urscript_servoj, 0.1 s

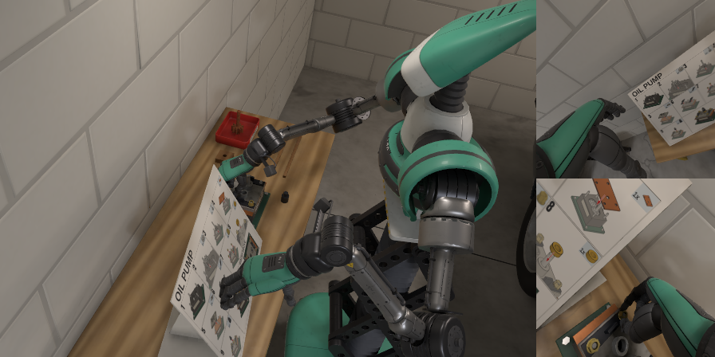R joints 33 27 -50 104 20 -74 37, 487 -46 85, 0 0 -100, 96 26 0, 3, tips 8 34 122, 17 60 124, 7 43 65, -10 41 57, -22 41 53. L joints 2 57 41 118 66 -101 4, 372 466 342, 0 0 -100, -100 0 0, 96, tips 15 12 123, 21 -106 124, 4 -106 125, -13 -107 122, -28 -104 102. Torso joints 370. Base. Camera 390 1023 1132, 0 -74 -67, -99 -9 11
servoj([0.5835, 0.4640, -0.8656, 1.8121, 0.3493, -1.2897, 0.6518]) # right
rq_move(248) # right
set_thumb([0.008, 0.034, 0.122]) # right
set_index([0.017, 0.060, 0.124]) # right
set_middle([0.007, 0.043, 0.065]) # right
set_ring([-0.010, 0.041, 0.057]) # right
set_little([-0.022, 0.041, 0.053]) # right
servoj([0.0288, 0.9864, 0.7164, 2.0541, 1.1537, -1.7663, 0.0672]) # left
rq_move(0) # left
set_thumb([0.015, 0.012, 0.123]) # left
set_index([0.021, -0.106, 0.124]) # left
set_middle([0.004, -0.106, 0.125]) # left
set_ring([-0.013, -0.107, 0.122]) # left
set_little([-0.028, -0.104, 0.102]) # left
set_torso([0.370])
set_base([0.000, 0.000, 0.0000])

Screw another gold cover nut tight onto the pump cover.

servoj([0.6605, 0.5582, -0.8857, 1.7415, 0.7564, -1.0958, 0.1255]) # right
rq_move(253) # right
set_thumb([0.011, 0.035, 0.122]) # right
set_index([0.017, 0.059, 0.124]) # right
set_middle([0.006, 0.044, 0.065]) # right
set_little([-0.021, 0.041, 0.052]) # right
servoj([0.0300, 0.9880, 0.7132, 2.0517, 1.1536, -1.7643, 0.0675]) # left
